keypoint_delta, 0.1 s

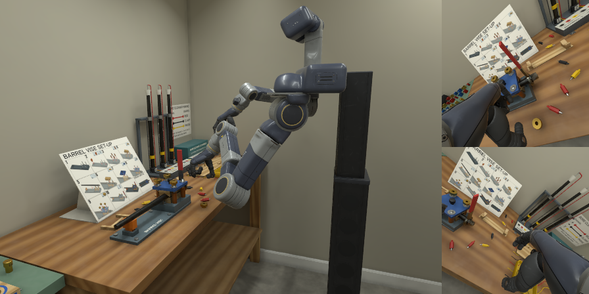R 17 226 1398, 0 100 0, -93 0 37, 69, tips 15 5 125, 24 89 126, 6 89 126, -10 40 66, -21 39 59. L -90 372 1171, 0 100 1, 98 1 -19, 28, tips 16 -17 107, 16 -76 108, 7 -44 74, -10 -41 66, -21 -39 60. Base. Camera 501, 0 20 98, 100 2 0

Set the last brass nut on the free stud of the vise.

R500500500500500500500500500t500500500i500500500m500500500r500500500l500500500 L507547498506501498497501499t500500500i499499500m500500500r500500499l500500500 B500500500
